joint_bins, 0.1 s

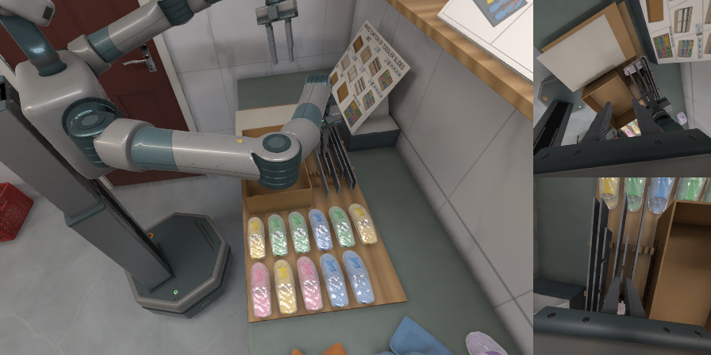R joints 88 53 -92 90 -98 84 -21, 672 -404 942, 10 -6 -99, -85 52 -11, 12. L joints 105 -8 -87 36 -61 92 -95, 695 -164 1189, -14 -36 -92, 61 -77 21, 48. Torso joints 722. Base. Camera 138 -887 1631, 33 56 -76, 80 -59 -8

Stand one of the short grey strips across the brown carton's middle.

129 128 126 126 130 125 125 25 128 128 128 128 128 128 128 95 128 128 128 128
